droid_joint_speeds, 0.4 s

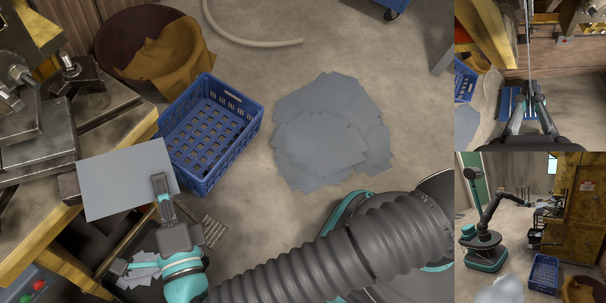R joints -56 35 86 90 -93 30, 590 379 748, 80 -59 3, -2 2 100, 0. Torso joints 122. Camera 376 523 1332, 24 -40 -89, -81 -58 4

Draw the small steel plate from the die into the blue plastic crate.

[0.27, -0.75, 1.21, -0.49, 0.65, 0.51, 1.00, 0.000]
